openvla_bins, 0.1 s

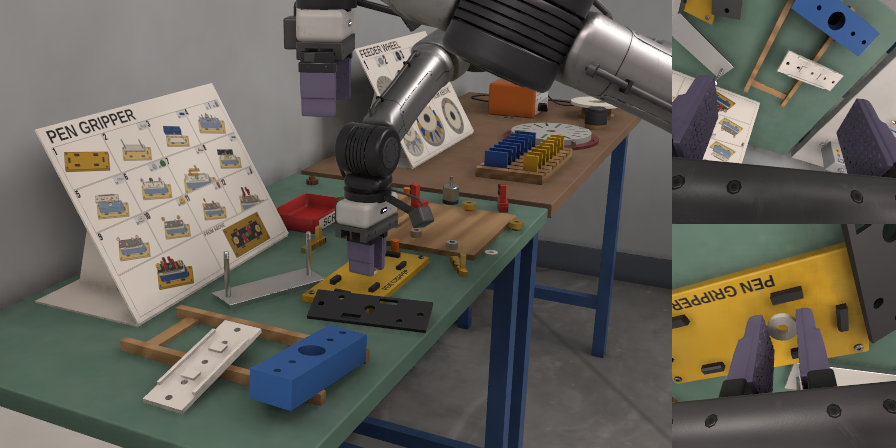R 46 58 1286, 0 95 32, -53 27 -80, 21. L -10 -150 1021, 0 95 32, -17 32 -93, 94. Base. Camera 518, 0 -95 -32

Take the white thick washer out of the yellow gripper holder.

141 132 123 129 124 127 45 128 128 128 128 128 128 255 128 128 128
